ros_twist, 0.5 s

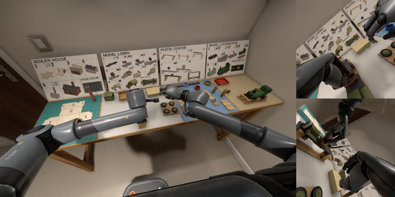R 579 -191 121, 60 18 -78, 42 76 50, 27, tips 17 25 123, 26 69 125, 6 68 125, -13 40 66. L 535 -23 106, 5 -1 -100, -100 -5 -5, 0, tips 16 -38 123, 24 -54 125, 6 -54 124, -13 -42 57. Base. Camera 128 -13 609, 67 -11 -74, -16 -99 0

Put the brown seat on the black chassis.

right_twist: {linear: {x: 0.000, y: 0.000, z: 0.000}, angular: {x: 0.00, y: 0.00, z: 0.00}}
right_gripper: {position: 0.027}
right_thumb: {thumb_x: 0.000, thumb_y: 0.000, thumb_z: 0.000}
right_index: {index_x: 0.000, index_y: 0.000, index_z: 0.000}
right_middle: {middle_x: 0.000, middle_y: 0.000, middle_z: 0.000}
right_ring: {ring_x: 0.000, ring_y: 0.000, ring_z: 0.000}
left_twist: {linear: {x: 0.001, y: 0.000, z: -0.015}, angular: {x: 0.00, y: 0.00, z: 0.00}}
left_gripper: {position: 0.000}
left_thumb: {thumb_x: 0.000, thumb_y: 0.000, thumb_z: 0.000}
left_index: {index_x: 0.000, index_y: 0.000, index_z: 0.000}
left_middle: {middle_x: 0.000, middle_y: 0.000, middle_z: 0.000}
left_ring: {ring_x: 0.000, ring_y: 0.000, ring_z: 0.000}
cmd_vel: {linear: {x: 0.000, y: 0.000}, angular: {z: 0.000}}
